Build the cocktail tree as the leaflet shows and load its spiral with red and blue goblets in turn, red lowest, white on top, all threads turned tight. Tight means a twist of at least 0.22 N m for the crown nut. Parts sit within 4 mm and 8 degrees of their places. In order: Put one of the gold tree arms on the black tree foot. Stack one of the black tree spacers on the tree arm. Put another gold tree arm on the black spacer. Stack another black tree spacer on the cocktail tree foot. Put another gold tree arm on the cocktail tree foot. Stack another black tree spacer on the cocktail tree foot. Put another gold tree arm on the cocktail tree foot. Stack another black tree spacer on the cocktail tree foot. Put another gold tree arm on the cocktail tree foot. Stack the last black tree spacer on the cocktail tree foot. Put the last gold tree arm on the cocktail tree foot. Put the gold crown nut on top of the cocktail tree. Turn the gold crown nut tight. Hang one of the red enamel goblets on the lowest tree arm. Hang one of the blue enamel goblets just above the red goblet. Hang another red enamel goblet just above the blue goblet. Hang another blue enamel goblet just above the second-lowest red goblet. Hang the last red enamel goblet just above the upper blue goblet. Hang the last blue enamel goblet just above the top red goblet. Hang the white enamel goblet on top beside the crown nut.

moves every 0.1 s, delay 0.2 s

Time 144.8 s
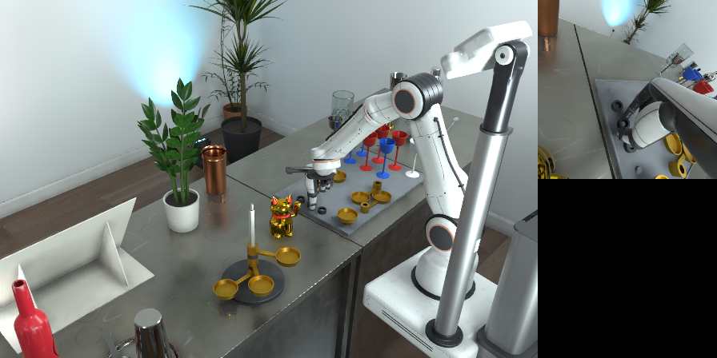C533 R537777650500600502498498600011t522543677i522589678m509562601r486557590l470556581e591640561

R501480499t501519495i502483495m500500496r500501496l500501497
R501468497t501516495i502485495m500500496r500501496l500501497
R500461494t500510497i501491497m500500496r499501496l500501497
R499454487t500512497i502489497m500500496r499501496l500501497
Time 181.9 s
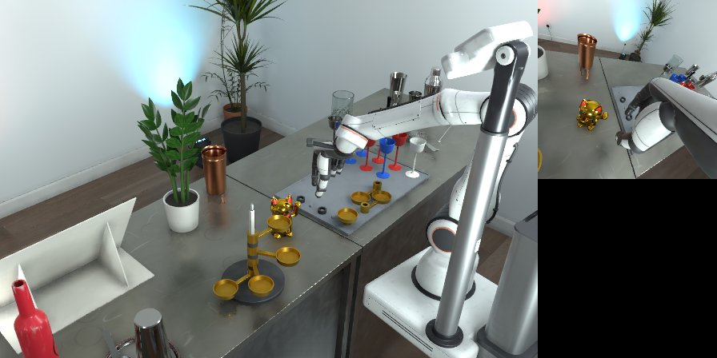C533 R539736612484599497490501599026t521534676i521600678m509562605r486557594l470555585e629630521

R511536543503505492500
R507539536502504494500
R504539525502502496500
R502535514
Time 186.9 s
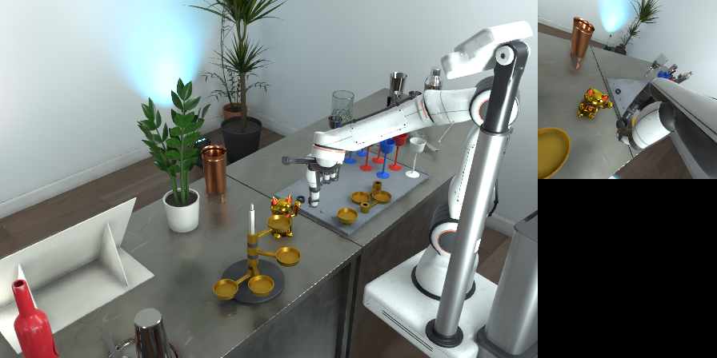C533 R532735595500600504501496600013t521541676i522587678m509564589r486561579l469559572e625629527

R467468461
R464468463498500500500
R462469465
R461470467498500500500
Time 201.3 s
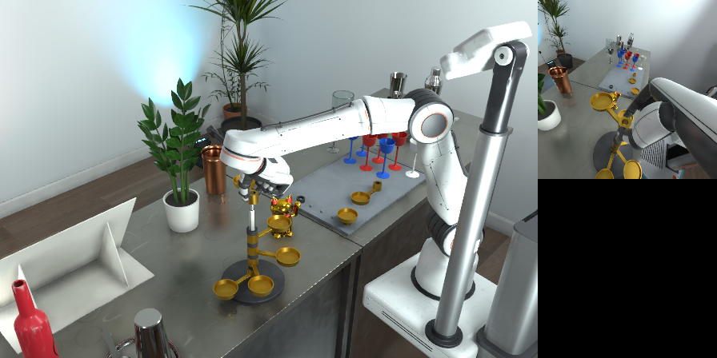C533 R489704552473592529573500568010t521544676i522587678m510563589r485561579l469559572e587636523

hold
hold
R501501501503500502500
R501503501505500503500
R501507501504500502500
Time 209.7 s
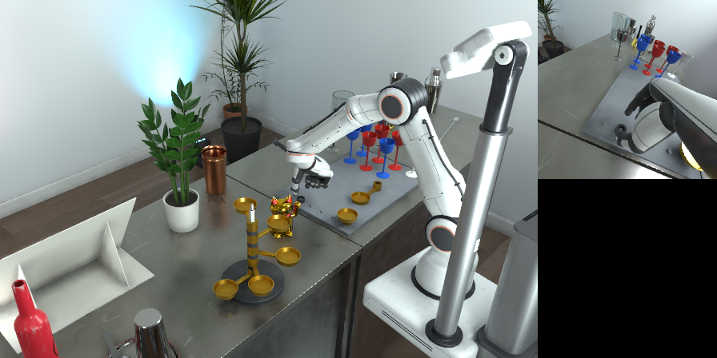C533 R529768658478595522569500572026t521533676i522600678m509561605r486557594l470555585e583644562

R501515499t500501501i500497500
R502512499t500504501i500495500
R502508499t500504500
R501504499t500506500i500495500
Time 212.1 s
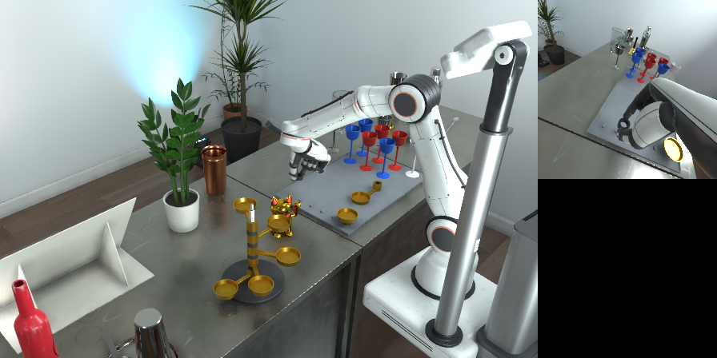C533 R524744650480595523570497572013t521542677i522588678m510563590r486560580l469559572e590638552

R478465458t502522493
R477469454
R478473451499500499500
R479475451499501499500
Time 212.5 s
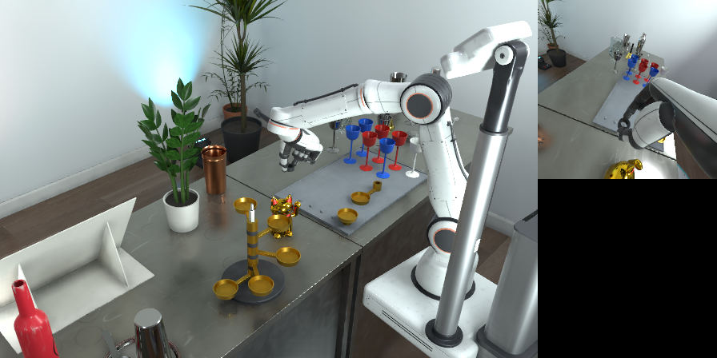C533 R516730635480595524570497571012t521542677i522588678m510564589r486561579l469560572e592635545

R478477450
R479478448
R480479447
R481480447499501500500
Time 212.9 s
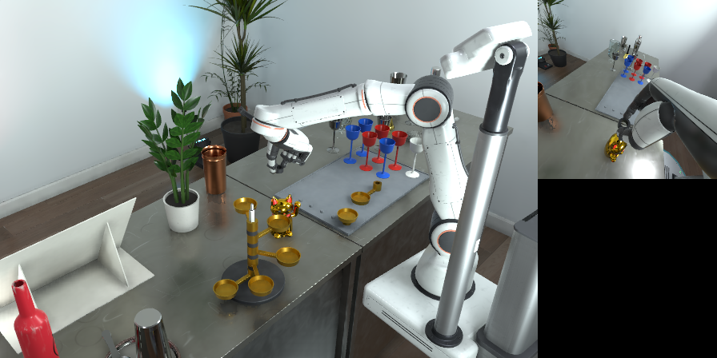C533 R507719613481595525571496570012t521542677i522588678m510564589r486561579l469560572e593634539

R482481446
R483481447
R484481446
R485482446
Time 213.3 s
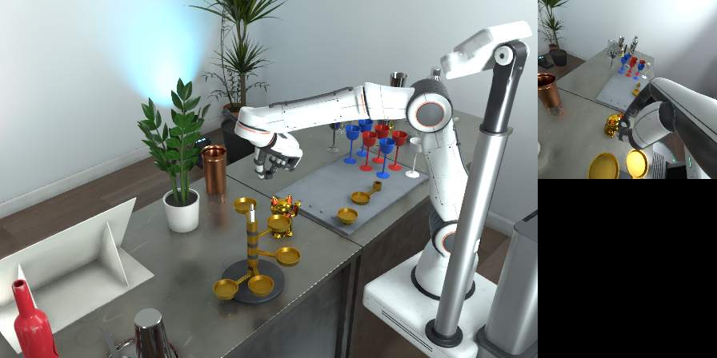C533 R498710590481595525572496569012t521542677i522588678m510564589r486561579l469560572e591634534

R487484447
R489486449499501500500
R491493456
R493500464
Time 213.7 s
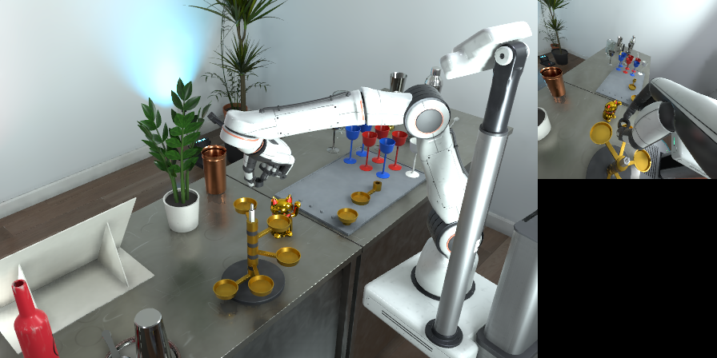C533 R492703566481595525572497569012t521542677i522588678m510564589r486561579l469560572e587635528

R497508476
R499513487
R500510495
R501503499
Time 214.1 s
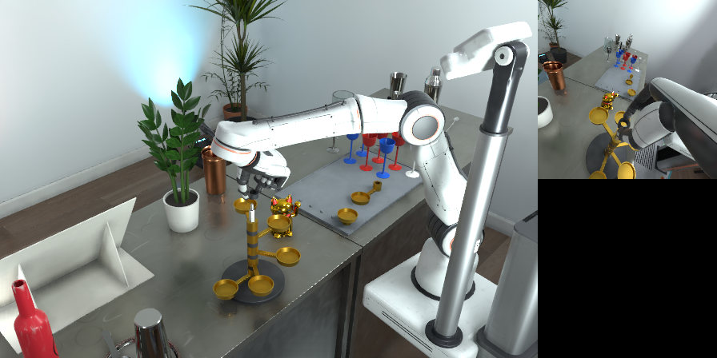C533 R489704553481595525573497568012t521542677i522588678m510564589r486561579l469560572e583637524

hold
Rt502515496i503485495
Rt501509498i501490497
R500501500499499500500
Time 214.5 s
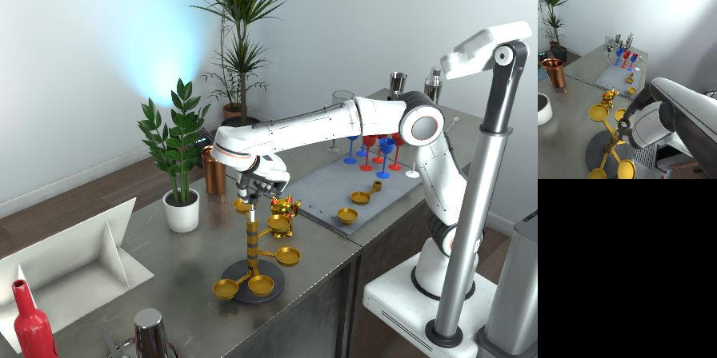C533 R489706552481595524573497568013t521542677i522588678m510564589r486561579l469560572e582638524

R499503500t501510498i501490497
R499504501499500500500
R500504501
R502504500
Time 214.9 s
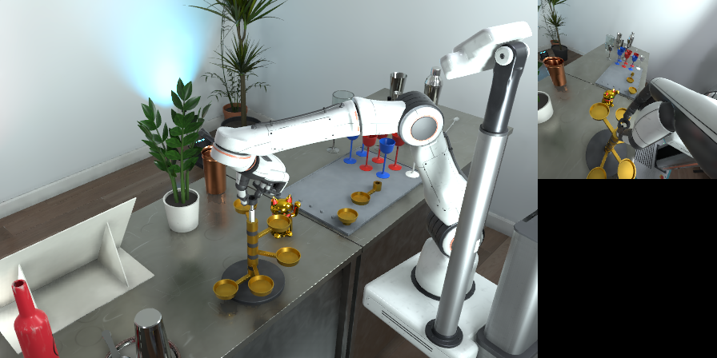C533 R488707552481595523572498569014t522541677i522589678m510564589r486561579l469560572e582638524

R502505500
R502505500
R501505500
R501504500
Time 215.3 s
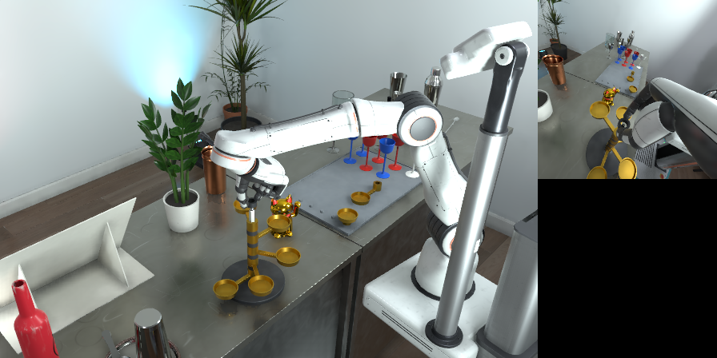C533 R488709552481596523572498569014t522541677i522588678m510564589r486561579l469560572e582638524

R501504500
R502504500
R502505500
R502505500
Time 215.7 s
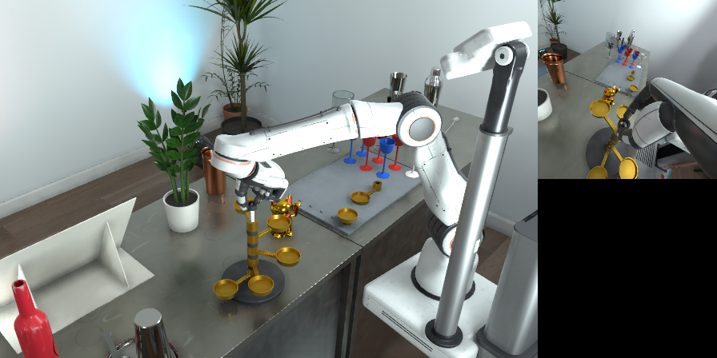C533 R488712552481596523572498569014t522541677i522588678m510564589r486561579l469560572e581638524

R501505501
R501504501
R502503500
hold
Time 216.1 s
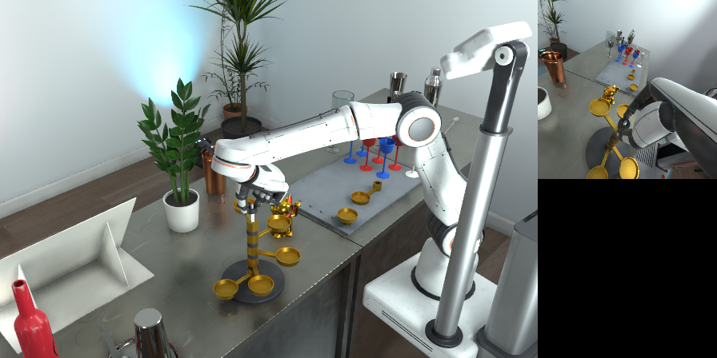C533 R488714552481596523572498569014t522542677i522589678m510564589r486561579l469560572e581638524

R501500500
hold
hold
R502503500501500501500
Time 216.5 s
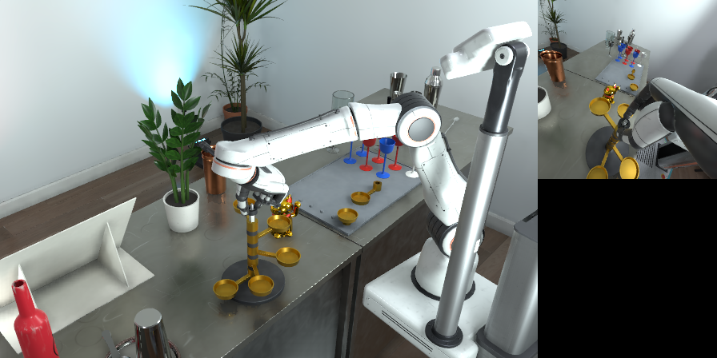C533 R488715552481596523572498569014t522542677i522589678m510564589r486561579l469560572e581638524

R502508500502500502500
R502509499503500503500
R502508499504500504500
R503506499504500504500t501512497i502487497
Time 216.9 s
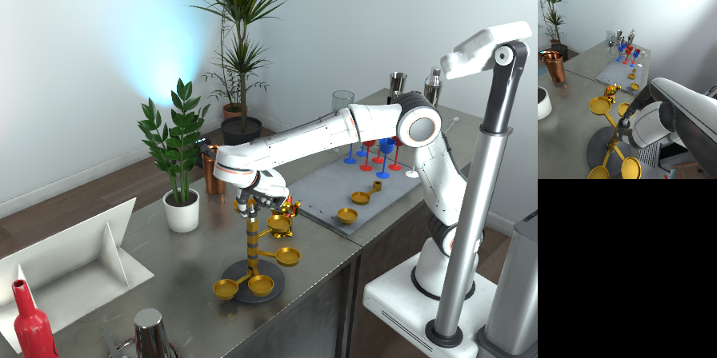C533 R488718552479595525572498569014t522542677i522589678m510564589r486561579l469560572e581638523

R503506499504500504500t501510497i502490497
R502506500503500503500
R501505500t500508498i501492498
R501503501t500503500i500497500
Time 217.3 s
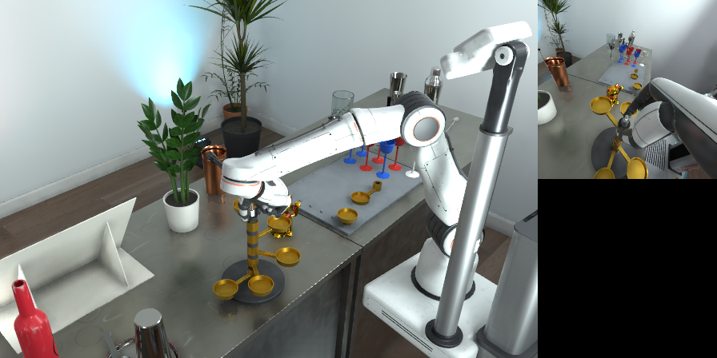C533 R489721552474592530573498569013t522542677i522589678m510564589r486561579l469560572e583638523

R502501501500500500500t500499500i499500500
Ri499501500
R501499500t500498500i500502500
Rt500498500i500502500
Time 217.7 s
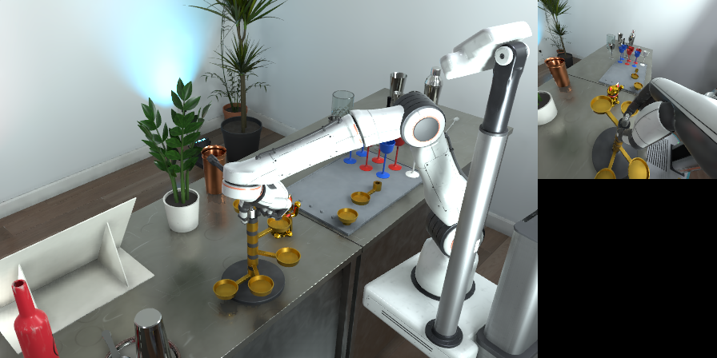C533 R489722552473591531573498569015t522540677i521590678m510564588r486561579l469560572e582638522

Rt500495500i500506500m500499502r500499502l500499502
Rt500494500i500507500m500500503r500500505
Rt500496500m499498510r500499506l501497507
Rm499499508r500495507l501498504
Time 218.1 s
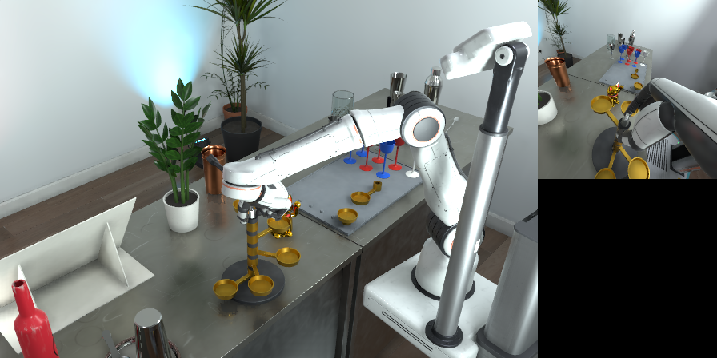C533 R488722552473591531573498569021t522537677i521595678m510564590r486561581l469559573e582638522

Rm499499506r500496506l501498507
Rm500500503r500498506l501499506
Rm500500503r500501505l501499506
Rm500500503r500500503l500500503
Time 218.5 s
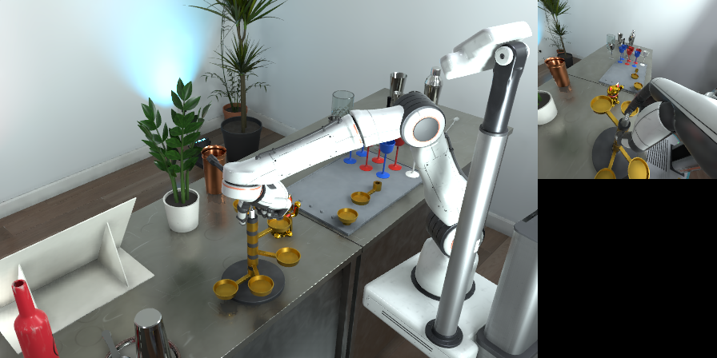C533 R488722552473591531573498569025t521534677i522599679m509562598r486557589l469556580e582638522

Rm500500503r500500502l500500501
Rm500500503
Rm500500503
R501497500m500500503
R501487501500498500500
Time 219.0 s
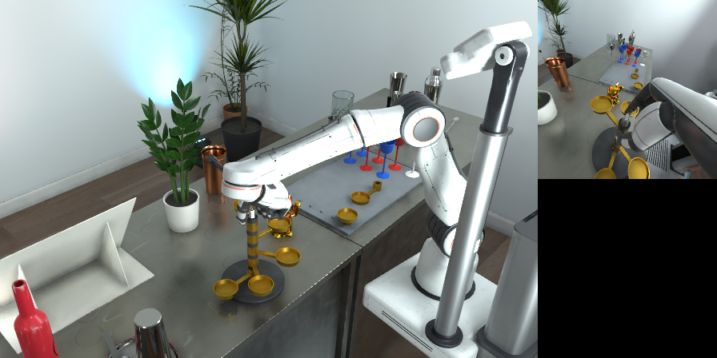C533 R488722552473591531573498569025t521534677i522599679m509562603r486557594l469555584e582638522

R500475501499495499500
R501463503498493499500
R503454507498491498500
R510449516498488497500
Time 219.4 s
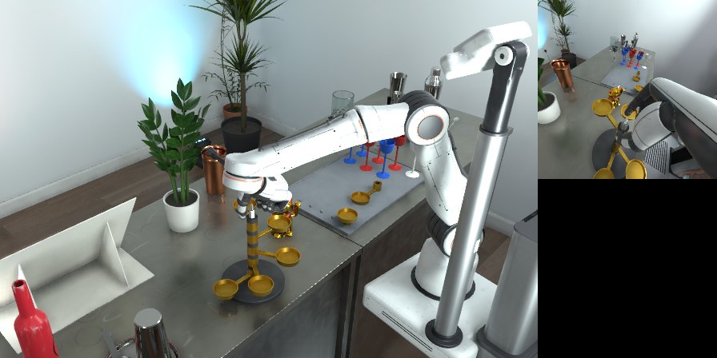C533 R488715552473592529569498572025t521534677i522599679m509561605r486557594l469555584e585637523

R516448524497486497500
R526456535497485497500
R533467542498484496500
R538480547498483496500
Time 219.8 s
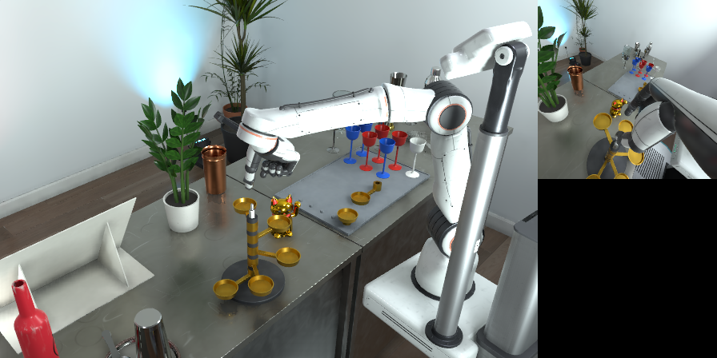C533 R493693560472594519554499584025t521534677i522599679m509561605r486557594l469555584e597632526

R540490549498482496500
R542499550499481495500
R542505549499481495500
R542510549500481495500
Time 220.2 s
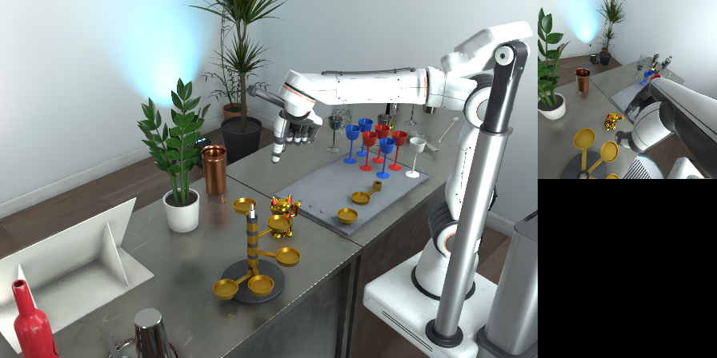C533 R510686580475596508529500596025t521534677i522599679m509561605r486557594l469555584e620629529

R541513547501481495500
R540516545501481495500
R538518544502481495500
R536519541502482495500
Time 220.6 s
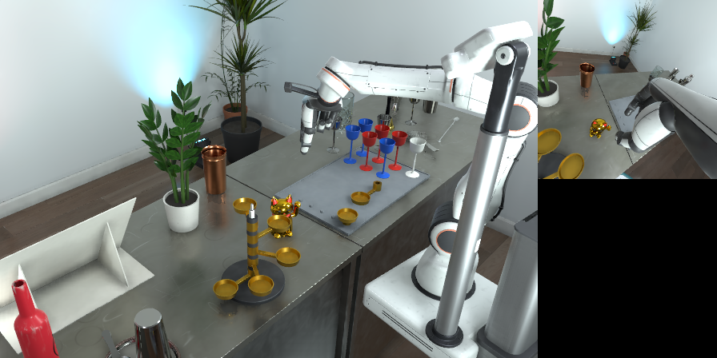C533 R528691600483598500498500600025t521534677i522599679m509561605r486557594l469555584e635631522

R533518538502483496500
R530518534503485497500
R528518531503486497500
R527518530503486496500
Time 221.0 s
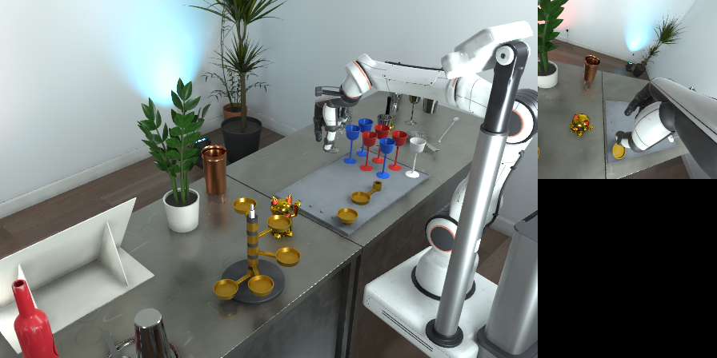C533 R544700619492600497467500594025t521534677i522599679m509561605r486557594l469555584e633631514

R526518529503487496500
R525519527503487497500
R525519527503487497500
R525519527503488497500
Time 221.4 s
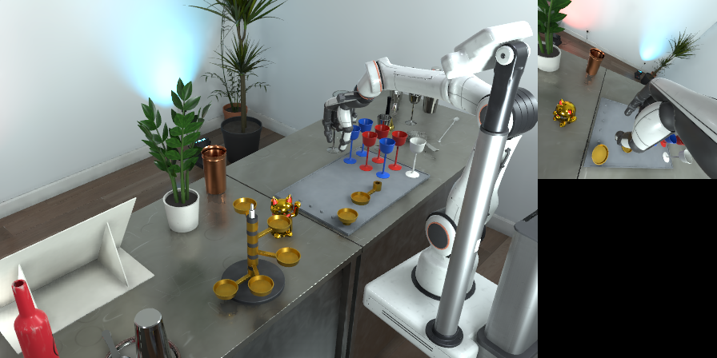C533 R556708631498600499448500585025t521534677i522599679m509561605r486557594l469555584e626630517

R525519526503488498500
R526521526504487498500
R527522527504486497500
R528523528504486497500
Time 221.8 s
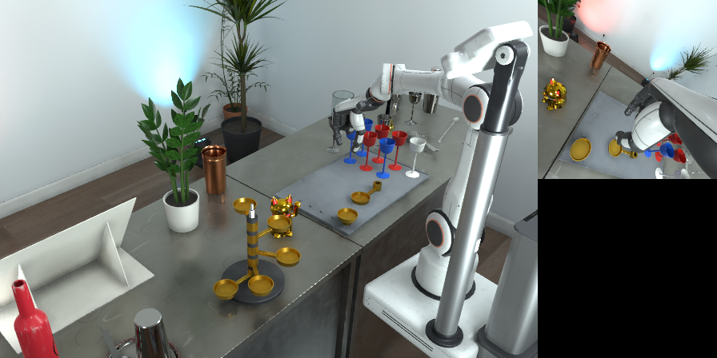C533 R567717643502600503432499573025t521534677i522599679m509561605r486557594l469555584e621629525

R530526529504486497500
R531529530504486497500
R532532531504485497500
R534536532505484498500
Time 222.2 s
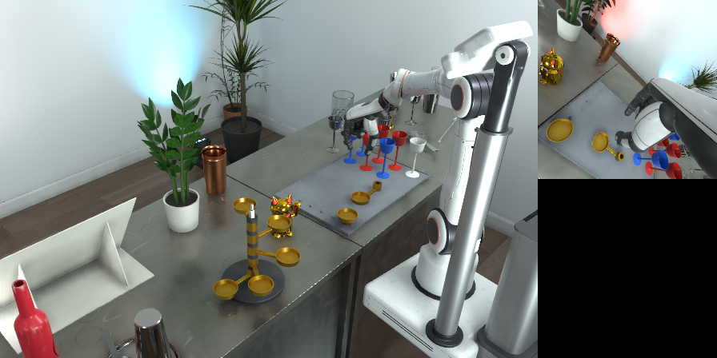C533 R578726655505600508419500558025t521534677i522599679m509561605r486557594l469555584e619629536

R534539532505485498500
R532542530505486498500
R528542526504487498500
R522541519504490499500
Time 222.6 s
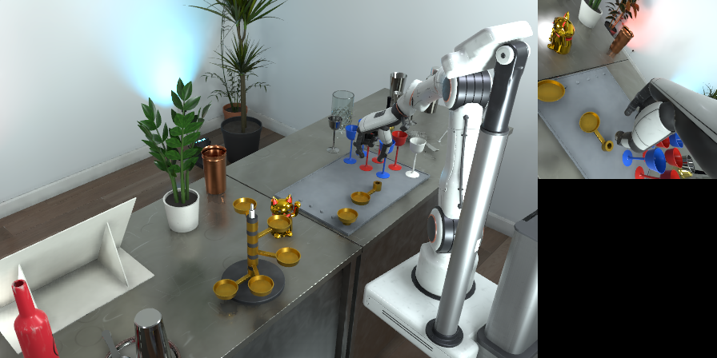C533 R592743670506599515407500538025t521534677i522599679m509561605r486557594l469555584e620634557

R516537513503493499500
R509529507502496499500
R504522502
R501510500
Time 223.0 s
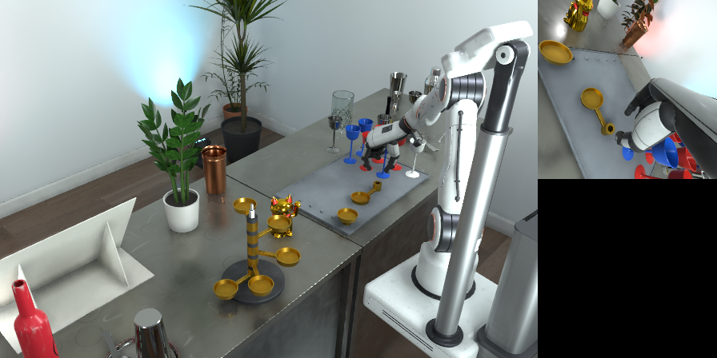C533 R601760678505598519403500524025t521534677i522599679m509561605r486557594l469555584e623642574

R500502499
hold
R500499498
R500500498
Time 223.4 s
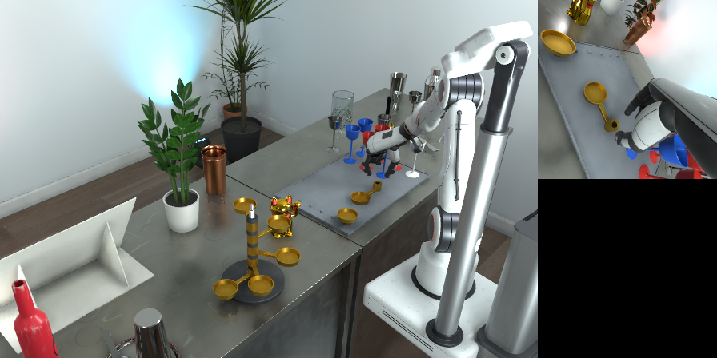C533 R601765679505598520403500524025t521534677i522599679m509561605r486557594l469555584e624644578

R500505497
R500510495501500500500
R500514495
R501515497
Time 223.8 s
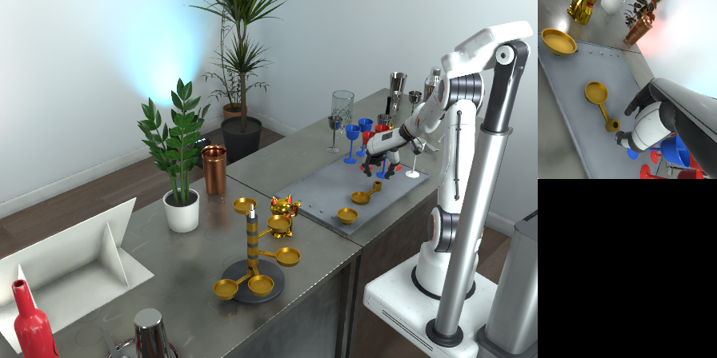C533 R601766678505598520403500524025t521534677i522599679m509561605r486557594l469555584e624644578

R500514498
R500512498t500504500i500495500
R500509499t500506500i500493500
R500506499i500493500
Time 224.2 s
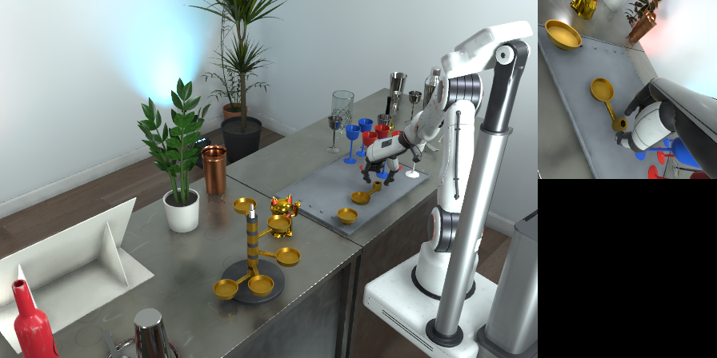C533 R601773677505598520403500524025t521534677i522599679m509561605r486557594l469555584e624646580

R500503499t500505500i500493500
Rt500505500i500492500
Ri500492500
Rt500501500i500496499
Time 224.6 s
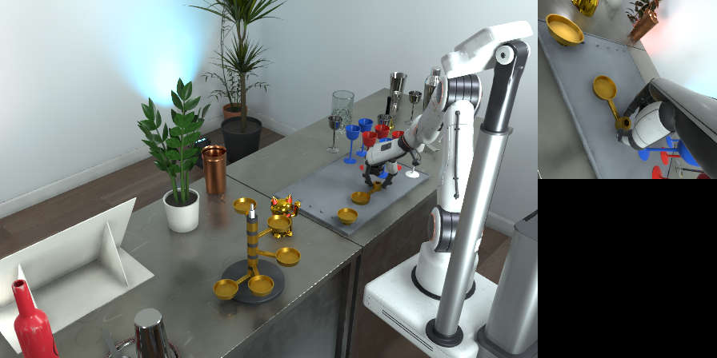C533 R601776678505598521403500524014t522541677i522591679m509561605r486557594l469555584e624647582

Rt501511497i502488496m500500498r500500498l501500498
Rt502522493i504479492m500499495r500500496l501501496
Rt502529490i505473489m500500495r500500496
Rm500500495r500500496l501501496
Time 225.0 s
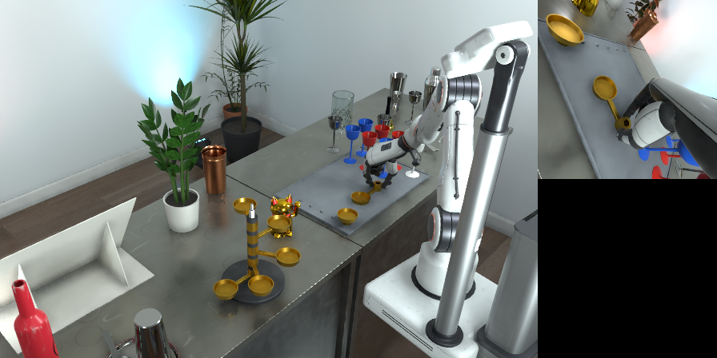C533 R601776678505598521403500524011t522542677i522587679m509562604r486557593l470555583e624647582

Rt502528491i504472490m500500495r500500496l501501497
Rr500500496l501501497
R500498498m500500496r500501496l500501497
R499498498m500500496r500501496l500501497
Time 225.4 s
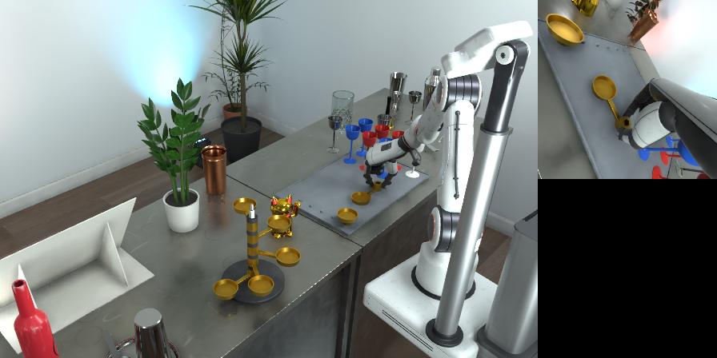C533 R601776678505598521403500524010t522543676i522587678m509562597r486557587l470557578e624647582

hold
Rm500500496r499501496l500501497
hold
Rm500501497r499502498l500501498
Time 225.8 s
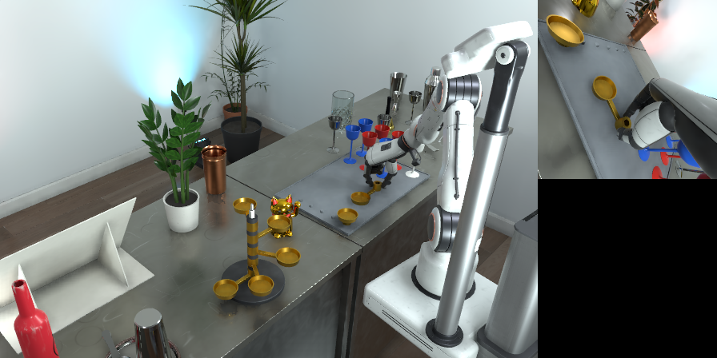C533 R601775677505598521403500524010t521543676i522587678m509562593r486558583l470558575e624647582

R500494499
R500484499m500502498r500502499
R498473497500501500500
R493466494500503500500
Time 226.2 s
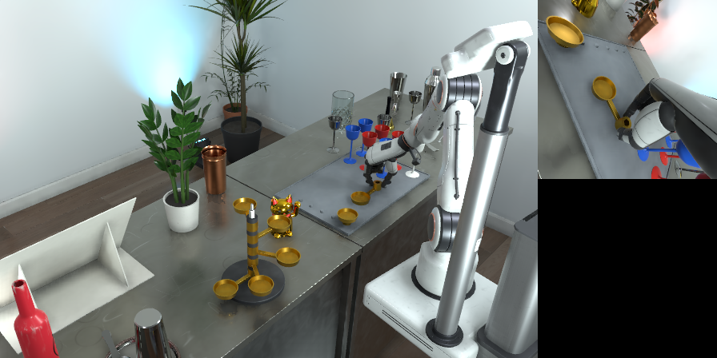C533 R601773677505598521403500524011t521543676i522587678m510563589r486560580l469559573e624646580

R486459489500505500500
R478453484500506500500
R472451478499507500500
R468453474499509500500
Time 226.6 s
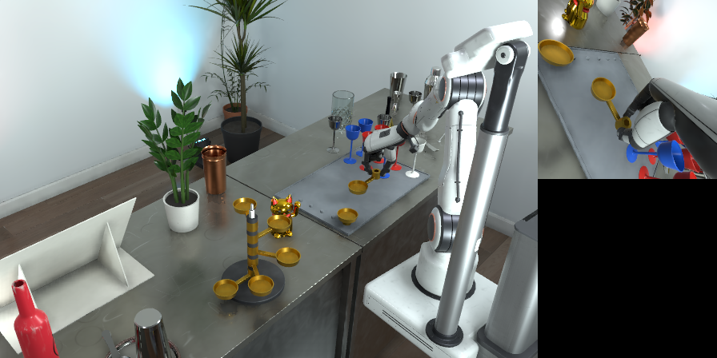C533 R597758674506598521404500529011t521543676i522587678m510564589r486560580l469559573e622640572

R464455471500509500500
R463457469500509500500
R464461469499510500500
R465465469499510500500
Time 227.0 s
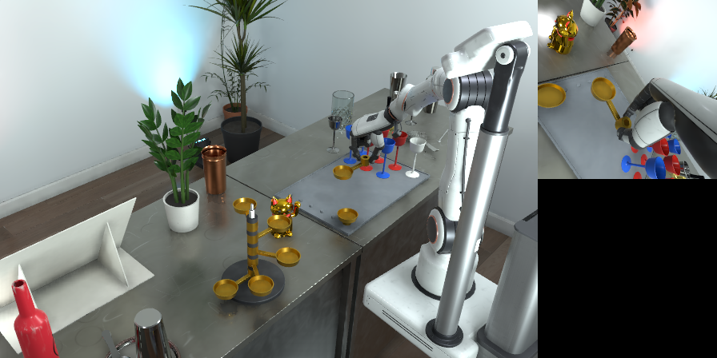C533 R582738663509597520409500541011t521543676i522587678m510564589r486560580l469559573e618632551

R466470470499509500500
R468473471499508501500
R470476472499508501500
R472479473499508501500
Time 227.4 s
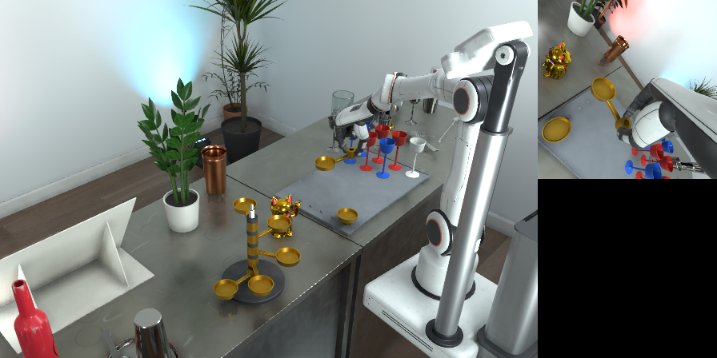C533 R567724649512597519416500554011t521543676i522587678m510564589r486560580l469559573e619629532

R473480473499508501500
R472481472499508500500
R471482470499508500500
R470482469499509500500
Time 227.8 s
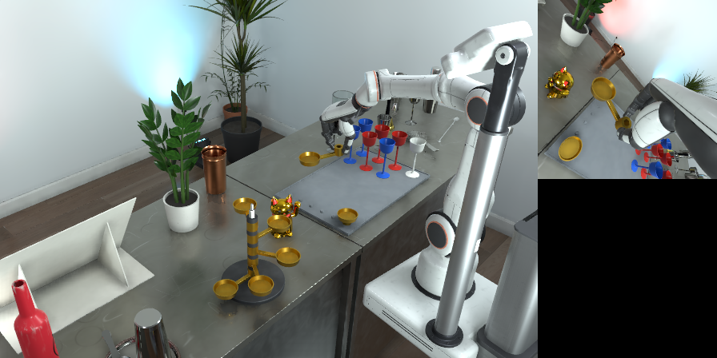C533 R554714636514598517425500566011t521543676i522587678m510564589r486560580l469559573e625630521

R468481466500509500500
R465482462499510500500
R462483458499511500500
R460485456499511500500
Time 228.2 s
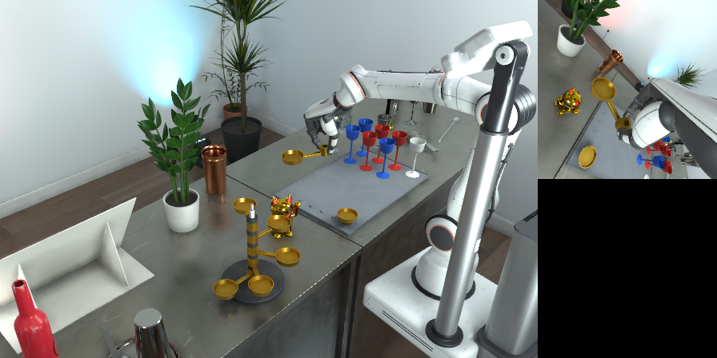C533 R541707623516597515433500574011t521543676i522587678m510564589r486560580l469559573e628630519

R460487454499511500500
R460489453499512500500
R461491452499511500500
R461494451498510499500
